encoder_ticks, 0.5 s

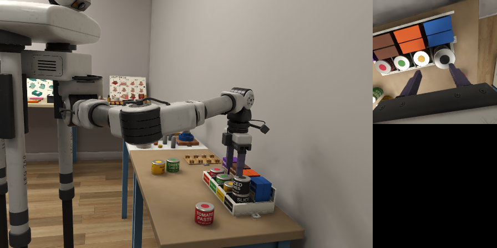R joints 52 93 -82 102 -85 97 -148, 742 -8 131, 0 0 -100, 32 -95 0, 68. Torso joints 605. Base. Camera 621 -958 452, -4 98 -20, 100 6 6
2640,3103,1114,3210,1076,3153,363,68,605,0,0,2048

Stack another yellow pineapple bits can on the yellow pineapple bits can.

2624,3104,1119,3410,1102,3137,580,68,605,0,0,2048
